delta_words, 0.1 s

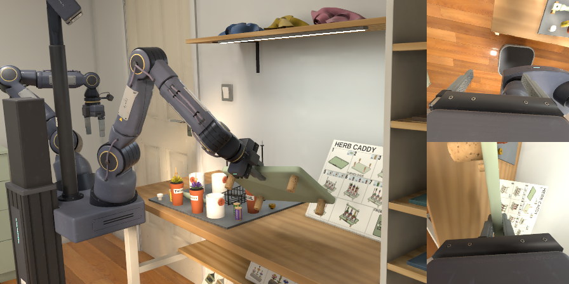R 136 336 1373, 62 61 49, 36 -78 52, 18. L -515 276 1966, 0 100 0, 66 0 -75, 110. Base. Camera 564, -1 17 99, 100 4 0

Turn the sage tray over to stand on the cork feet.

R left 4 down 59 near 4 tipaway 14 cw 4 tipright 8 close 18 L right 0 tipaway 0
